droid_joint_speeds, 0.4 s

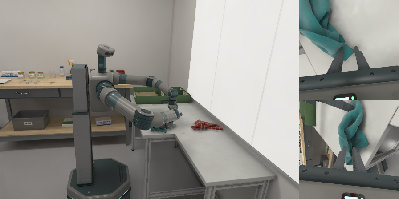R joints 78 66 -92 110 129 -56 15, 498 -213 842, -13 76 -64, 12 -63 -77, 20. L joints 85 5 -93 79 87 -82 -111, 624 -90 800, -1 -7 -100, 9 99 -7, 36. Torso joints 611. Base. Camera 79 -1640 1536, 21 93 -31, 98 -20 4

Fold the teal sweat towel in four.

[0.06, -0.03, -0.08, 0.04, -0.01, 0.07, 0.04, 0.84, -0.02, 0.00, -0.01, -0.01, -0.02, 0.01, -0.01, 0.72, -0.001, 0.000, 0.000, 0.000]
